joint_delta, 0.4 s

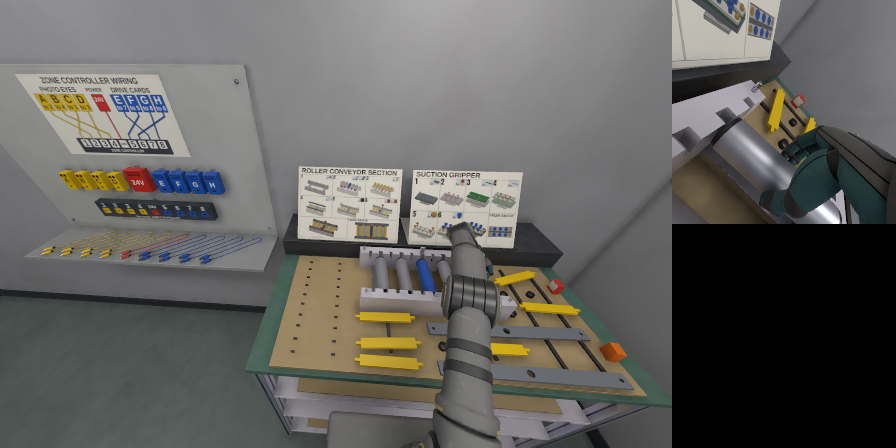R joints 16 61 -9 47 -32 64 84, 582 -292 91, -3 0 -100, -3 -100 0, 36, tips 12 15 104, 17 63 105, 3 64 105. Torso joints 578. Base. Camera 27 163 714, 80 5 -60, 6 -100 0

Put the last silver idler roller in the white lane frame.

R499509498506499488510485t501525494i500484496m500491498
